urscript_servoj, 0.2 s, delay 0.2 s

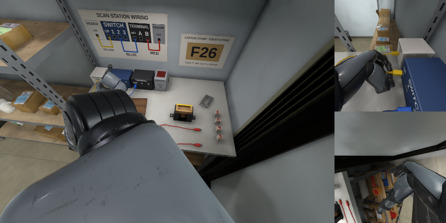R joints -60 32 -11 138 54 -45 82, 224 -171 20, 23 94 -26, 33 -32 -89, 96, tips 17 -13 122, 29 106 123, 6 107 125, -18 107 121. L joints -27 26 41 83 -5 -66 131, 103 804 35, 34 47 -81, 89 -44 12, 0, tips 17 -36 108, 25 -57 108, 6 -44 75, -13 -40 67. Torso joints 772. Base. Head 56 56. Camera 87 57 656, 32 47 -82, 83 -56 0
servoj([-1.0400, 0.5605, -0.1904, 2.4035, 0.9423, -0.7892, 1.4398]) # right
rq_move(0) # right
set_thumb([0.017, -0.013, 0.122]) # right
set_index([0.029, 0.106, 0.123]) # right
set_middle([0.006, 0.107, 0.125]) # right
set_ring([-0.018, 0.107, 0.121]) # right
servoj([-0.4794, 0.4455, 0.7240, 1.4563, -0.0914, -1.1483, 2.2876]) # left
rq_move(255) # left
set_thumb([0.017, -0.036, 0.108]) # left
set_index([0.025, -0.057, 0.108]) # left
set_middle([0.006, -0.044, 0.075]) # left
set_ring([-0.013, -0.040, 0.067]) # left
set_torso([0.772])
set_base([0.000, 0.000, 0.0000])
set_head([0.9793, 0.9719])

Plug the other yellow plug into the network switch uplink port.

servoj([-1.0386, 0.5595, -0.1918, 2.4034, 0.9390, -0.7904, 1.4423]) # right
servoj([-0.4783, 0.4446, 0.7233, 1.4605, -0.0924, -1.1421, 2.2844]) # left
set_index([0.025, -0.056, 0.110]) # left
set_base([0.000, 0.000, -0.0020])
set_head([0.9780, 0.9711])
